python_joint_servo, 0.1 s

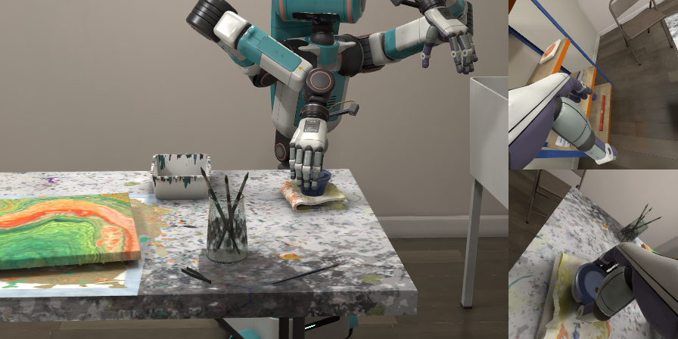R joints -25 128 21 111 67 -62 104, 582 -399 813, 3 -4 -100, 67 -74 5, 67, tips 16 9 122, 21 96 121, 4 88 123, -13 85 120, -28 86 105. L joints 123 8 -75 73 70 -97 62, 637 -67 1047, 0 0 -100, -100 0 0, 93, tips 15 10 122, 21 -103 119, 4 -105 123, -13 -106 119, -28 -102 98. Torso joints 196. Camera 2002 -1551 1355, -79 55 -27, 57 82 0
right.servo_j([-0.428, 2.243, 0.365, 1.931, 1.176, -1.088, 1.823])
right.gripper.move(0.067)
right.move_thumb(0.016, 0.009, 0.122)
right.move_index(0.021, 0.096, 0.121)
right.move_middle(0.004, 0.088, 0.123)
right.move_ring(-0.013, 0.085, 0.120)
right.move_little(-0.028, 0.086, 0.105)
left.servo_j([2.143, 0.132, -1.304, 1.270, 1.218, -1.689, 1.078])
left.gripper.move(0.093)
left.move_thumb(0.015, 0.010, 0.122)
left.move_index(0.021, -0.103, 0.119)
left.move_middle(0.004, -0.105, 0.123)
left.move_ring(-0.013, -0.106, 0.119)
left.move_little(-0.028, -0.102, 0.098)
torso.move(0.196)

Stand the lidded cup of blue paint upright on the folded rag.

right.servo_j([-0.428, 2.243, 0.365, 1.930, 1.178, -1.088, 1.822])
right.gripper.move(0.069)
right.move_thumb(0.015, 0.009, 0.122)
right.move_ring(-0.013, 0.086, 0.120)
right.move_little(-0.028, 0.087, 0.105)
